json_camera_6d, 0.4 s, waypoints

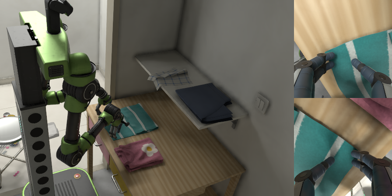R -192 222 1960, -10 81 58, -41 50 -76, 37, tips 0 -27 146, 12 26 146, -12 26 146. L -285 106 2106, -10 81 58, 100 7 7, 37, tips 0 28 146, 12 -26 147, -12 -26 147. Base. Camera 2104, 10 -81 -58
{"right": {"position": [-0.192, 0.222, 1.960], "rotation": [0.905, 0.318, -0.282, -0.412, 0.495, -0.765], "gripper": 0.037, "thumb": [0.000, -0.027, 0.146], "index": [0.012, 0.026, 0.146], "middle": [-0.012, 0.026, 0.146]}, "left": {"position": [-0.285, 0.106, 2.106], "rotation": [-0.012, -0.582, 0.813, 0.995, 0.074, 0.067], "gripper": 0.037, "thumb": [0.000, 0.028, 0.146], "index": [0.012, -0.026, 0.147], "middle": [-0.012, -0.026, 0.147]}, "base": [0.000, 0.000, 0.000]}

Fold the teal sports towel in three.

{"right": {"position": [-0.192, 0.225, 1.963], "rotation": [0.905, 0.318, -0.282, -0.413, 0.496, -0.764], "gripper": 0.033, "thumb": [0.000, -0.023, 0.145], "index": [0.012, 0.024, 0.147], "middle": [-0.012, 0.024, 0.146]}, "left": {"position": [-0.286, 0.110, 2.109], "rotation": [-0.012, -0.582, 0.813, 0.995, 0.073, 0.067], "gripper": 0.031, "thumb": [0.000, 0.023, 0.145], "index": [0.012, -0.023, 0.147], "middle": [-0.012, -0.023, 0.147]}, "base": [0.000, 0.000, 0.000]}
